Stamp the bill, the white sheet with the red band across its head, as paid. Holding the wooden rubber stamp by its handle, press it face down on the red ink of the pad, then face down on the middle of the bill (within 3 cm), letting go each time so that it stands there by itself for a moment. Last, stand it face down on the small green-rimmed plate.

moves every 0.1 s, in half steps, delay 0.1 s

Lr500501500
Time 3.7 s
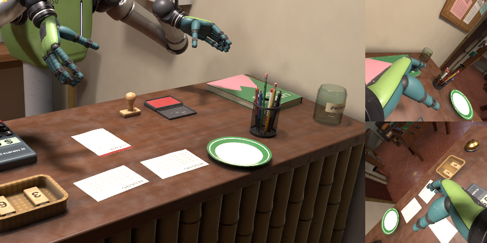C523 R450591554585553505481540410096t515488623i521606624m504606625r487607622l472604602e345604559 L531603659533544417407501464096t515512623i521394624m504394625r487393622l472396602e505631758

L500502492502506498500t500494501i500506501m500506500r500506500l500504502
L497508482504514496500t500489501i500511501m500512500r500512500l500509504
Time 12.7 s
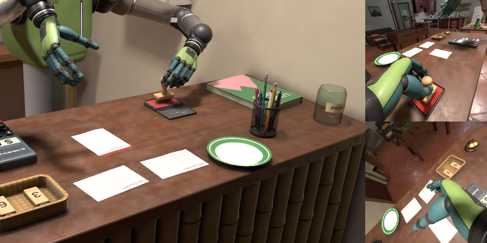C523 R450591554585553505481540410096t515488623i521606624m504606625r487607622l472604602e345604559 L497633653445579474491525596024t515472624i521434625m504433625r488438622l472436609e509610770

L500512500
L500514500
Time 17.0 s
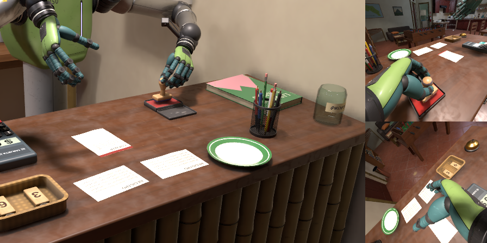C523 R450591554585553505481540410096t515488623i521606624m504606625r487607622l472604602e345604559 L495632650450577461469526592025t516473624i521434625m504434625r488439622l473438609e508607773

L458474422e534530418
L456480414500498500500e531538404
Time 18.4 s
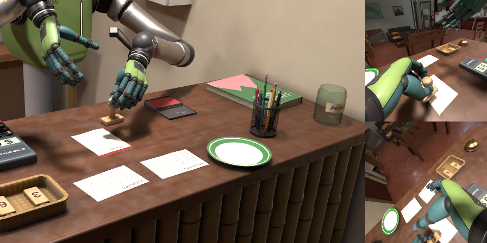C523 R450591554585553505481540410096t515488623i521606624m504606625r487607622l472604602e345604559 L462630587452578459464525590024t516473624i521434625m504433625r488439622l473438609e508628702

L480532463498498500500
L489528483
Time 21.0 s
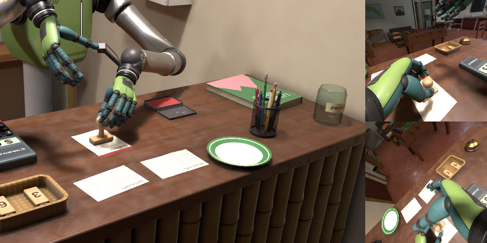C523 R450591554585553505481540410096t515488623i521606624m504606625r487607622l472604602e345604559 L457638578453578458463526589039t516480624i522426625m503425626r488430622l473428609e502632695

L498500502496482504500
L498500502496478504500m501500500
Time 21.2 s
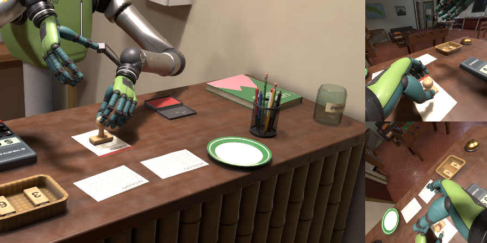C523 R450591554585553505481540410096t515488623i521606624m504606625r487607622l472604602e345604559 L458638578454577456460526588047t515484624i522422625m503422625r488422622l473421609e501634696

L498500502496478504500
L498500500498486502500
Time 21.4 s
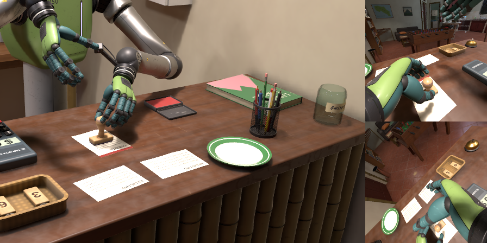C523 R450591554585553505481540410096t515488623i521606624m504606625r487607622l472604602e345604559 L458638578457575450451526583048t515485624i522422625m504422625r488421622l473419609e497639696

hold
hold
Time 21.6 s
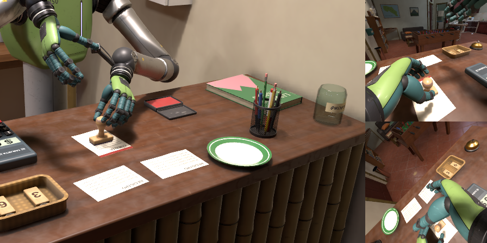C523 R450591554585553505481540410096t515488623i521606624m504606625r487607622l472604602e345604559 L457638578458575448447526581048t515485624i522422625m504422625r488421622l473419609e496640696

L500502500500500500500
Lt500497500i499502500m500502500r500503500l500502500
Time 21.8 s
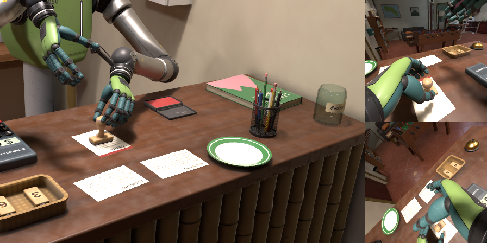C523 R450591554585553505481540410096t515488623i521606624m504606625r487607622l472604602e345604559 L457639578458575448447527581048t515485624i522422625m504422625r488421622l473419609e496640696

L500504500t500492500i499508500m500508500r500509500l500508500
L500504502t500488500i500512500m500511500r500512500l500511500
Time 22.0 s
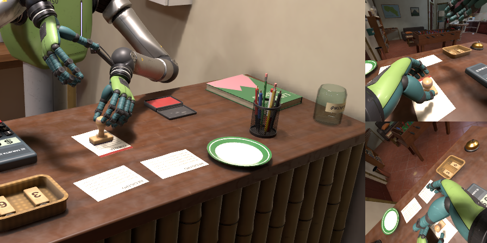C523 R450591554585553505481540410096t515488623i521606624m504606625r487607622l472604602e345604559 L457639578458575448447527581045t515483624i521423625m504423625r488423622l473421609e496640696

L500504502t500489500i500511500m500511500r500513500l500511500
Lt500491500i500507500m500510500r500506500
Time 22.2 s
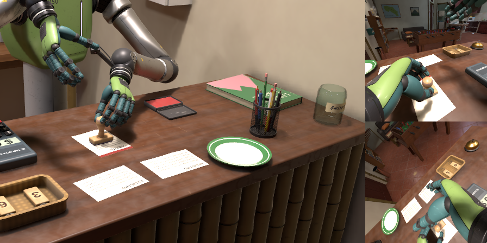C523 R450591554585553505481540410096t515488623i521606624m504606625r487607622l472604602e345604559 L457639578458575448447526581030t515476624i521432625m504431625r487431622l473429609e496640696

Lt500503500i500499500m500502500r500505500l500505500
Lt501495499i500503499m500500499
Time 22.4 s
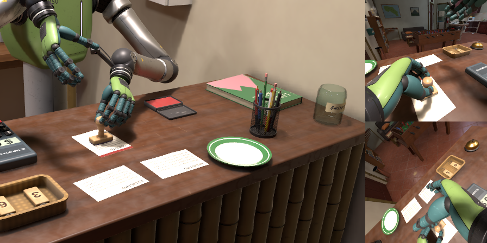C523 R450591554585553505481540410096t515488623i521606624m504606625r487607622l472604602e345604559 L457639578458575448447527581026t515475625i521433626m504434626r488436622l473433609e496640696

Lt501487496i500507498m500501498l500502500
Lt501481495i500510498m500503499
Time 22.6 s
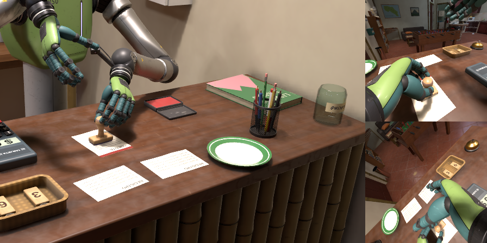C523 R450591554585553505481540410096t515488623i521606624m504606625r487607622l472604602e345604559 L457639578458575448447527581027t515475624i521433625m504433625r487438622l473435609e496640696

Lt501484496m500504499
Lt501484496i499511497m500506499r500501500l500502500
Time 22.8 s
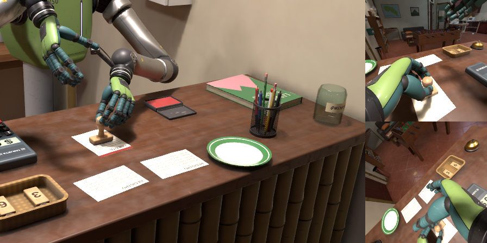C523 R450591554585553505481540410096t515488623i521606624m504606625r487607622l472604602e345604559 L457639578458575448447526581025t515472624i522433626m504432625r488438622l473435609e496640696

Li499512497m500508498
Lm500507498
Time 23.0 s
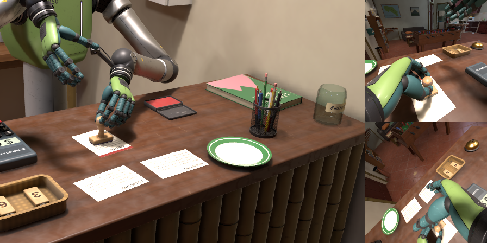C523 R450591554585553505481540410096t515488623i521606624m504606625r487607622l472604602e345604559 L457639578458575448447527581024t515472624i521433626m504433625r488439622l473436609e496640696

hold
hold
L508484500e512486497
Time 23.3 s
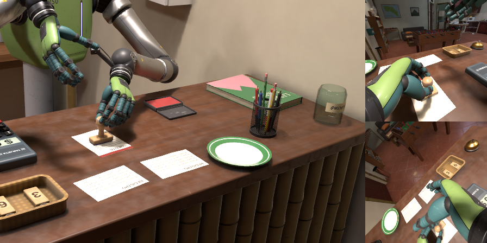C523 R450591554585553505481540410096t515488623i521606624m504606625r487607622l472604602e345604559 L457639578458575448447527581024t515473624i521434626m504433625r488439622l473437609e496640696

L522466497500498500500e518476495
L548458496500488500500e518476497
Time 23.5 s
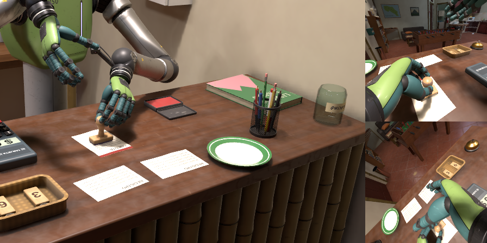C523 R450591554585553505481540410096t515488623i521606624m504606625r487607622l472604602e345604559 L458638578458575448447527581024t515473624i521434626m504433625r488439622l473437609e497639696

L572460494500480500500
L594464493500476500500
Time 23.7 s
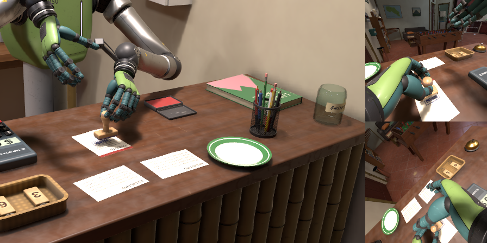C523 R450591554585553505481540410096t515488623i521606624m504606625r487607622l472604602e345604559 L463634578460575447444527579024t515473624i521434626m504433625r488439622l473437609e499637696

L602472493500474500500
L606480493500474500500
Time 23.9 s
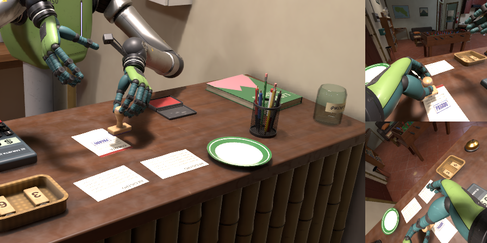C523 R450591554585553505481540410096t515488623i521606624m504606625r487607622l472604602e345604559 L473630577465575443438527574024t515473624i521434626m504433625r488439622l473437609e501634696

L608486490500474500500e516482505
L610490490500474500500e516480503
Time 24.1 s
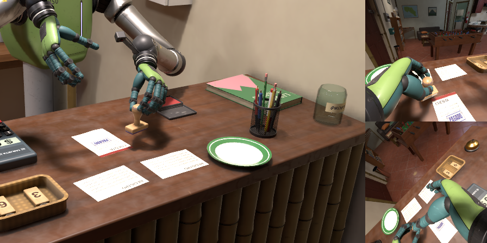C523 R450591554585553505481540410096t515488623i521606624m504606625r487607622l472604602e345604559 L484627576471575441431526567024t515473624i521434626m504433625r488439622l473437609e502633696

L608494492498474500500e512484501
L608496492498474498500
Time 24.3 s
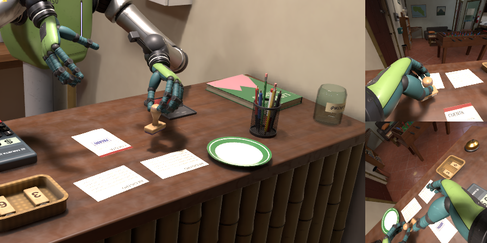C523 R450591554585553505481540410096t515488623i521606624m504606625r487607622l472604602e345604559 L500626575478575437423526558024t515473624i521434626m504433625r488439622l473437609e505630697

L608500490500474498500
L606504491500474500500
